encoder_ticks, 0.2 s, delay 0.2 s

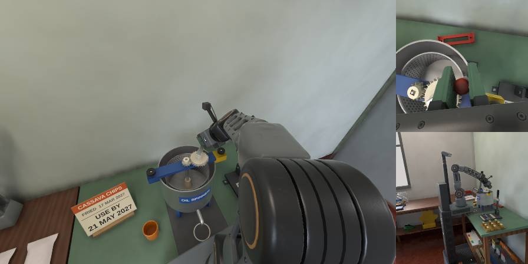R joints 29 -11 131 49 38 103, 432 -109 313, 65 16 -74, 24 -97 0, 19. Torso joints 580. Base. Head -27 40. Camera 15 128 749, 68 -35 -64, -45 -89 0
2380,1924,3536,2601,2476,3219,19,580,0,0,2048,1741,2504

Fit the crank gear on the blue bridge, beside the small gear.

2377,1925,3539,2604,2472,3217,37,580,0,0,2048,1741,2504
